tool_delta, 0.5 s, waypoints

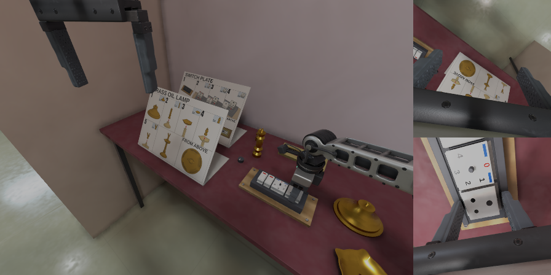R 297 486 356, 0 100 0, 62 0 79, 57. L -139 82 255, 0 100 0, -98 0 21, 110. Base. Head 12 36. Camera 542, 0 59 81, 100 0 0

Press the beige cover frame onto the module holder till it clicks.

R470511450501498543500 L499500499 B500500500
